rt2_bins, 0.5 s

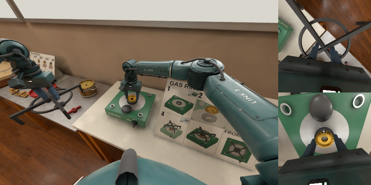R 545 0 97, 1 0 -100, 31 95 1, 58. L 461 368 205, 1 -1 -100, -6 100 -1, 36. Base. Head -5 40. Camera 115 -7 499, 76 -7 -64, -9 -100 0

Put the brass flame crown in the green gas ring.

0 128 128 128 128 128 128 73 128 128 128 128 128 128 253 128 128 128 128 128
